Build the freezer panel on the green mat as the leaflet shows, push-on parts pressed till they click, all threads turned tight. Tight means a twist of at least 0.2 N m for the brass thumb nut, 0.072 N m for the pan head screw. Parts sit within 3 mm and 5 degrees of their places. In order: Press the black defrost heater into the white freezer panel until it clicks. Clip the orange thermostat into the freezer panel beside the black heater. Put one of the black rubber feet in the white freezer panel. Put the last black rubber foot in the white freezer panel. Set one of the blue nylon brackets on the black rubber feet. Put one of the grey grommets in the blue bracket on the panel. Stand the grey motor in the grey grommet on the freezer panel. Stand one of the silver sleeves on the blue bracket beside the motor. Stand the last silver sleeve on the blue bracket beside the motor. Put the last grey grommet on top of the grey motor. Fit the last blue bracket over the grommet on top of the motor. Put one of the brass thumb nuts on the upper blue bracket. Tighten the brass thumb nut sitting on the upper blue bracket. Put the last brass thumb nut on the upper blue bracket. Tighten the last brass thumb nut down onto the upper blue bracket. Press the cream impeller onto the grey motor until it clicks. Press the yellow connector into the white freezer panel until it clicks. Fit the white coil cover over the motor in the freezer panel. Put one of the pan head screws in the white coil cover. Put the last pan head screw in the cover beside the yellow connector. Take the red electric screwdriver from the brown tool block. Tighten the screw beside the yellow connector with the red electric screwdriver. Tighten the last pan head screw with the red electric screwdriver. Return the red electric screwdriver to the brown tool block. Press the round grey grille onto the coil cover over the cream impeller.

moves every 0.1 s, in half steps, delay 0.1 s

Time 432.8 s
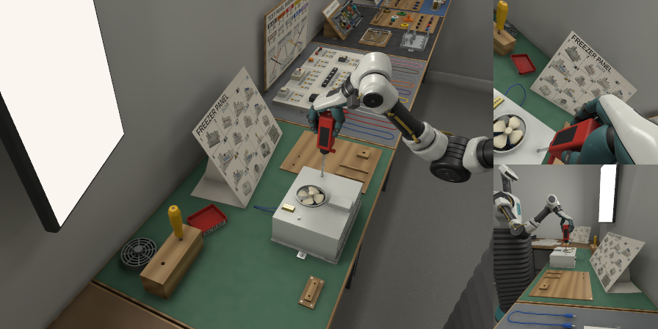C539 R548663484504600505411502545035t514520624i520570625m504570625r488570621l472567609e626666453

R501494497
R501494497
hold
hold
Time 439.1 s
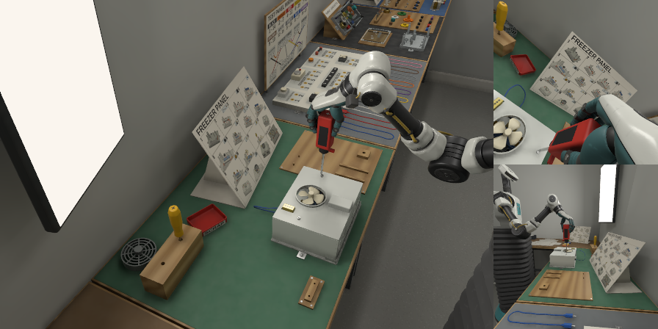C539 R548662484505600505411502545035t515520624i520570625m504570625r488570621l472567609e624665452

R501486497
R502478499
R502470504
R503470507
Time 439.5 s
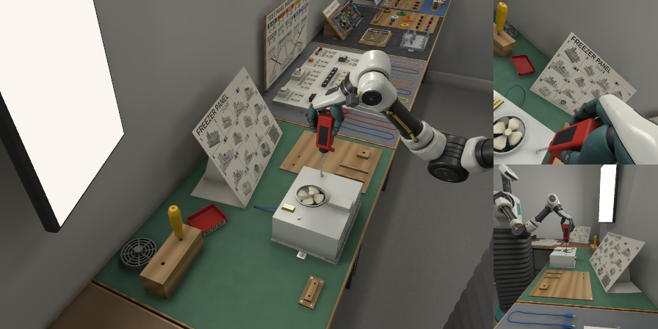C539 R548660484505600505411502545035t515520624i521570625m504570625r488570621l472567609e623664453

R503478505
R503486501
hold
hold
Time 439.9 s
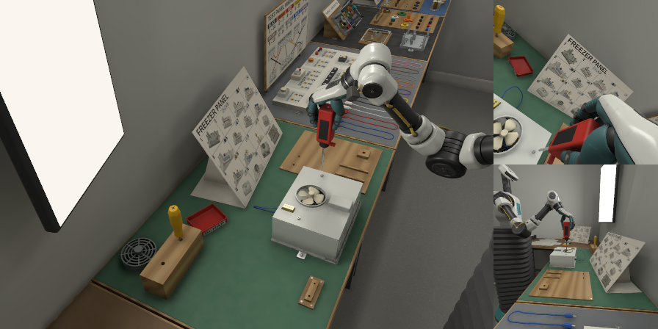C539 R548658485505600505411502545035t515520624i521570625m504570625r488570621l472567609e623663454

R502500495
R503508492
R505514491
R505514491
hold
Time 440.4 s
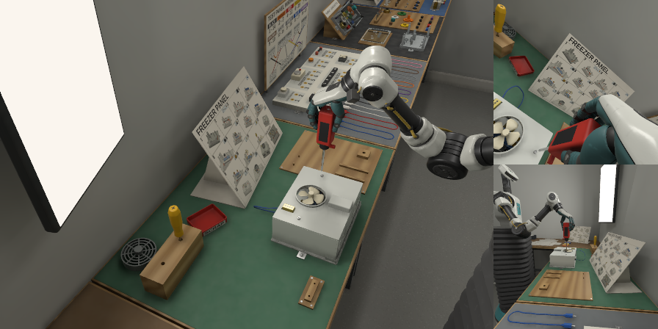C539 R548660484505600505411502545035t515520624i521570625m504570625r488570621l472567609e625664454

hold
hold
R503496496
R503500496
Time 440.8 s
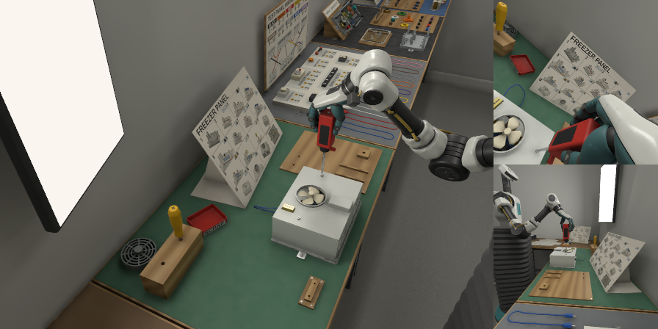C539 R548661484505600505411502545035t515520624i521570625m504570625r488570621l472567609e625665453

R504502498
R503504496
R503506496
hold
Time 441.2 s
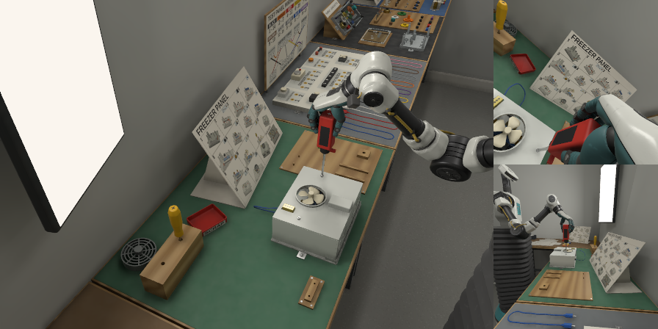C539 R549663484504600505411502545035t515520624i521570625m504570625r488570621l472567609e626666453

R501494497
hold
hold
hold
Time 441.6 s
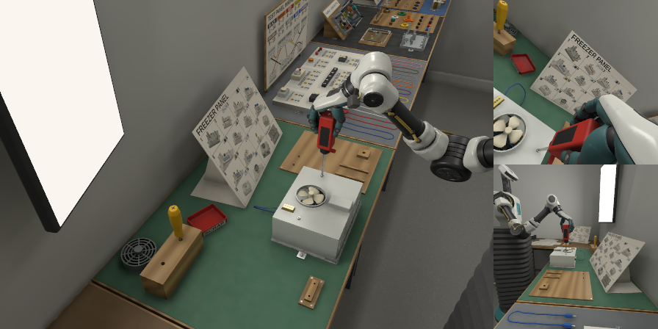C539 R548662484505600505411502545035t515520624i521570625m504570625r488570621l472567609e626665453

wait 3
R501498497
R501502497
R503506496
R504508498
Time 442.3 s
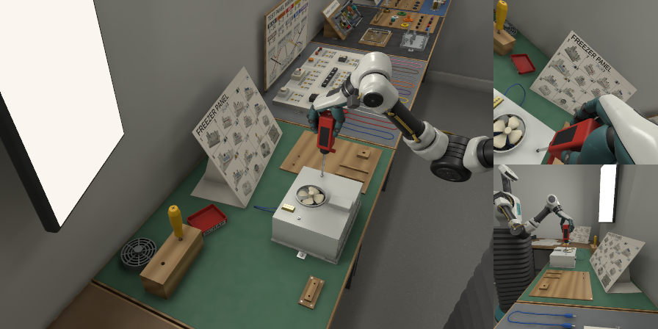C539 R548663484504600505411502545035t515520624i521570625m504570625r488570621l472567609e626666453

hold
R502506499
hold
hold
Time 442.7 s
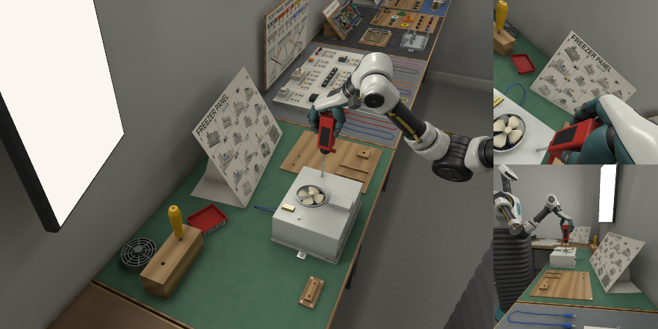C539 R549663484504600505411501545035t515520624i521570625m504570625r488570621l472567609e626666454

hold
R501506497499502498500
hold
hold
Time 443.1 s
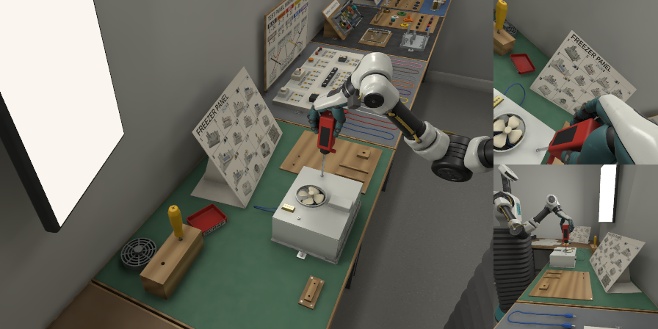C539 R549663484504600505411502546035t515520624i521570625m504570625r488570621l472567609e626666453

hold
hold
hold
hold
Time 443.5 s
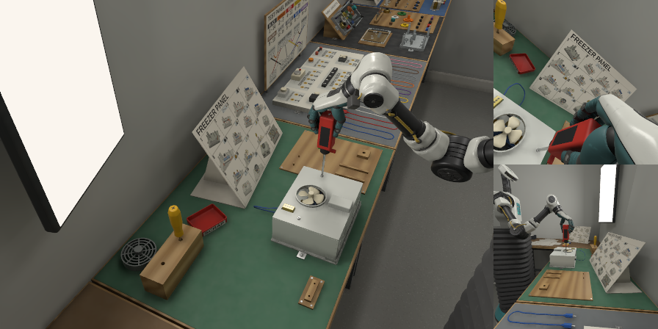C539 R549663484504600505411502546035t515520624i521570625m504570625r488570621l472567609e626666453

hold
hold
R501506497
R501506497500502500500
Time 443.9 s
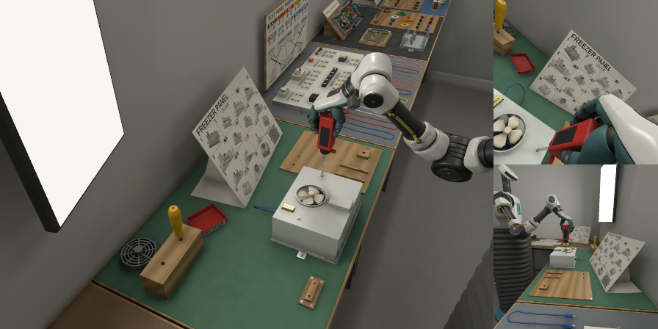C539 R549663484504600505411502546035t515520624i521570625m504570625r488570621l472567609e626666453

hold
hold
hold
hold
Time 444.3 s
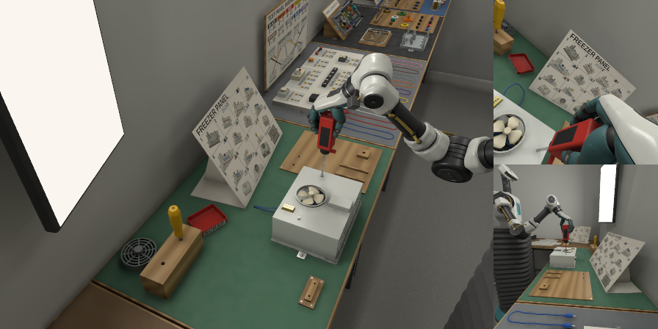C539 R549663484504600505412501547035t515520624i521570625m504570625r488570621l472567609e626666453

hold
hold
R501506497t505550477m500485495
hold
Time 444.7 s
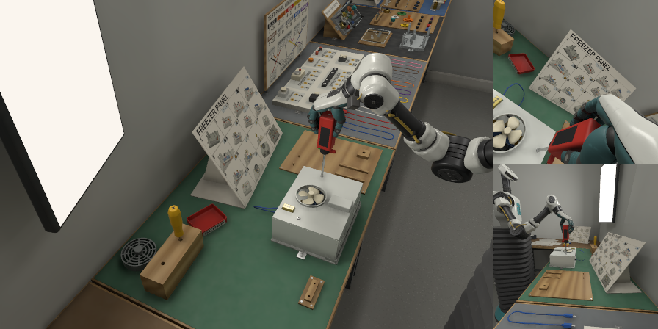C539 R549663484504600505412501547035t515520624i521570625m504570625r488570621l472567609e626666453

hold
hold
hold
hold
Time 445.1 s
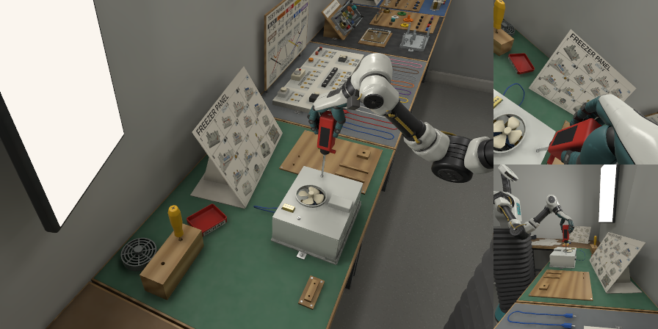C539 R549663484504600505412501547035t515520624i521570625m504570625r488570621l472567609e626666453

R501506497
R501506497499502498500
hold
hold
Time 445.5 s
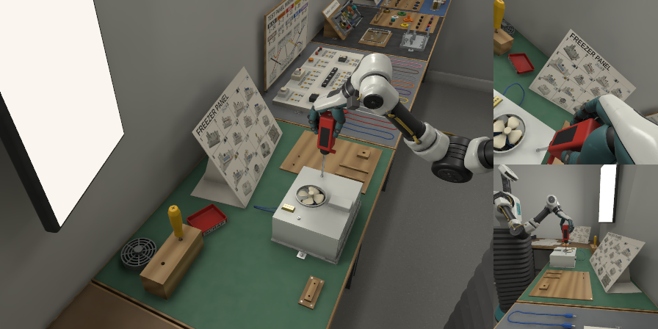C539 R549663484504600505412502547035t515520624i521570625m504570625r488570621l472567609e626666453

hold
hold
R501506497
hold
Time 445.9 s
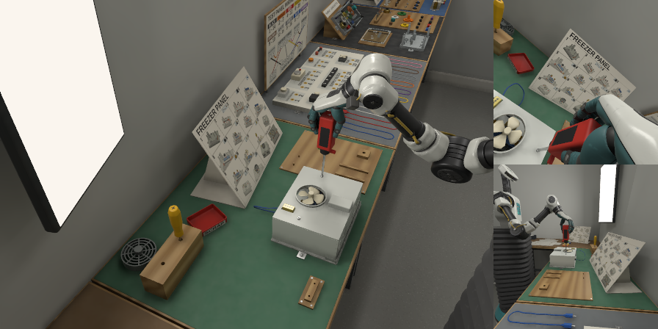C539 R549663484504600505412502547035t515520624i521570625m504570625r488570621l472567609e626666453

hold
hold
R501506497500502500500
hold
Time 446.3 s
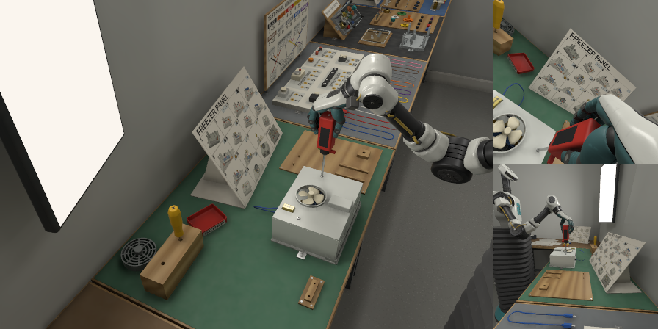C539 R549663484504600505412501548035t515520624i521570625m504570625r488570621l472567609e626666453

hold
hold
hold
hold
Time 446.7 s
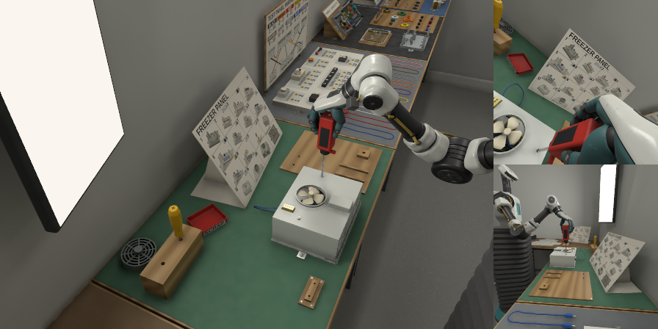C539 R549663484504600505412501548035t515520624i521570625m504570625r488570621l472567609e626666453

hold
R501506497
hold
hold
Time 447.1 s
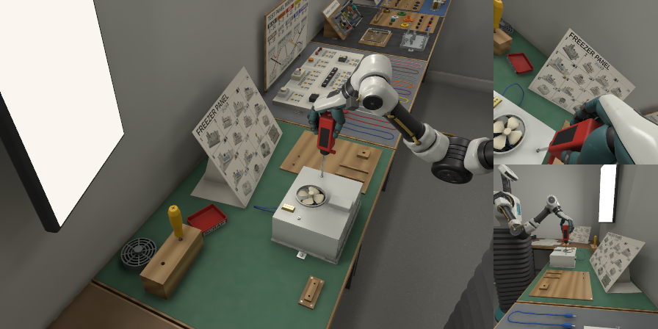C539 R549663484504600505412501548035t515520624i521570625m504570625r488570621l472567609e626666453

hold
hold
R502506499
hold
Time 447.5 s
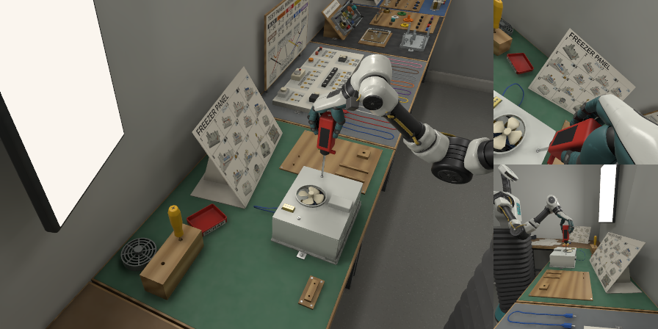C539 R549664484504600505412501548035t515520624i521570625m504570625r488570621l472567609e626666453

hold
R501506497
R501506497499502498500
hold
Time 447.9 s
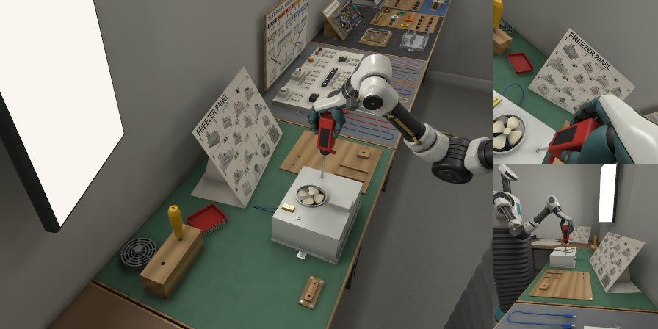C539 R549664484504600505412501548035t515520624i521570625m504570625r488570621l472567609e626666453

hold
hold
R501506497
hold
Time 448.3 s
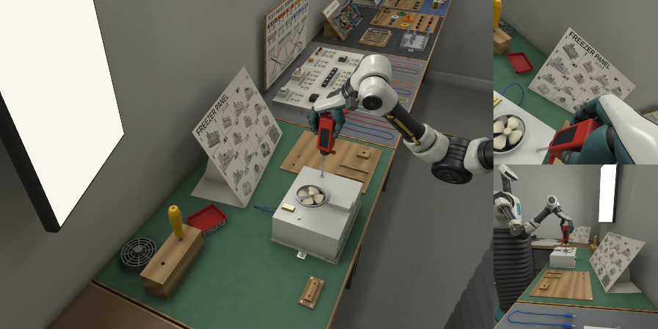C539 R549664484504600505413501548035t514520624i521570625m504570625r487570621l472567609e626666452

hold
Rt508550477r500495499
R499496498500500500500
hold
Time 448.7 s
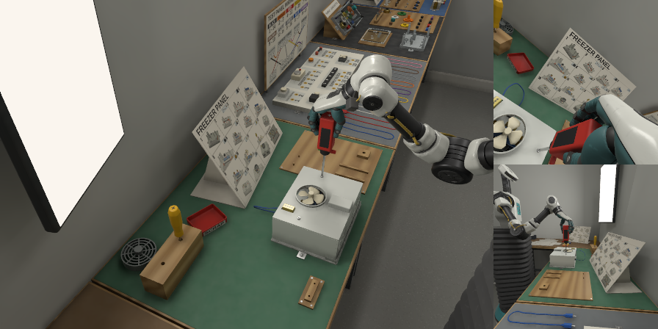C539 R549664484504600505412501548035t510519624i522569625m504571625r488573622l472567609e626666453

hold
Rt514551477i498475491m500484494
hold
R502496499500502500500t517551477i498476491
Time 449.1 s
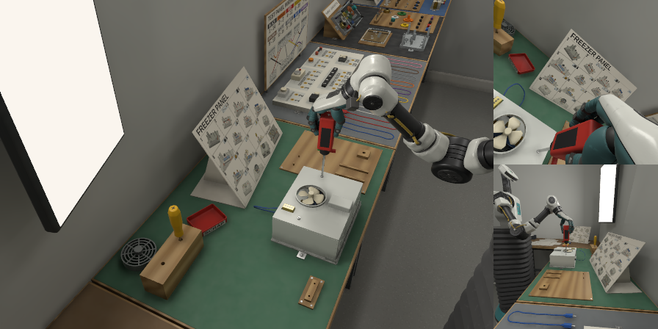C539 R548664484504600505412501547035t509519624i521568625m504571625r488574622l472567609e626666453

R501496497500488500500
R501496497500470500500
R503496496500458500500i499473490
R503496496500458500500
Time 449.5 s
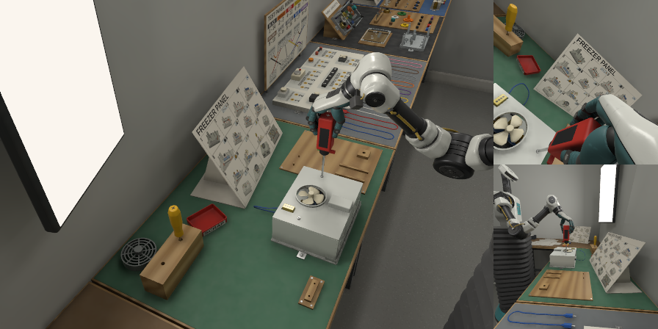C539 R548664484504600505405502532035t519521624i520571625m504570625r487569621l472567609e630664457

R501496497501472502500t505549477i500470489m501484494r500496499
R498496496501488502500
Rt500547478i502468488r500497500
hold
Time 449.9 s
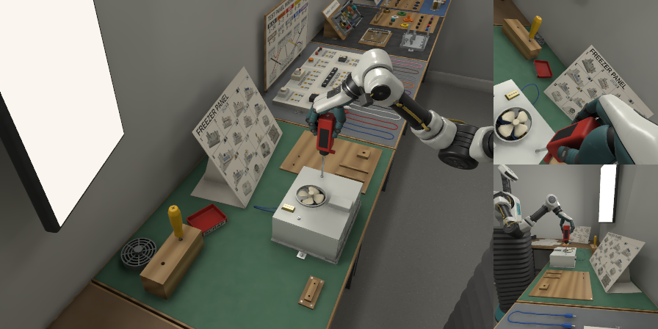C539 R548664484503600506402502520034t522522624i517572625m503569625r487567621l472567609e633662460

Rt498547478
R504484505501506502500
R512466516501516502500
R525452533501530502500t497547478r500496500
